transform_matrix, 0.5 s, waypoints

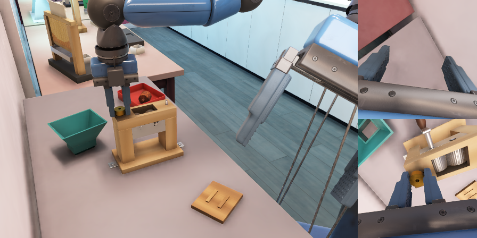R 619 -111 154, 0 0 -100, -100 0 0, 25. L 473 339 321, 56 18 -81, 75 -53 40, 94. Base. Camera 631 536 504, -20 -84 -51, -97 24 -1
right matrix: 0.002 -1.000 -0.002 0.619 -1.000 -0.002 0.001 -0.111 -0.001 0.002 -1.000 0.154; gripper: 0.025
left matrix: 0.361 0.746 0.560 0.473 0.828 -0.533 0.176 0.339 0.429 0.400 -0.810 0.321; gripper: 0.094
base: 0.000 0.000 0.000

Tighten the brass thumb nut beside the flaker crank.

right matrix: -0.894 -0.448 -0.001 0.619 -0.448 0.894 0.002 -0.111 0.000 0.002 -1.000 0.154; gripper: 0.015
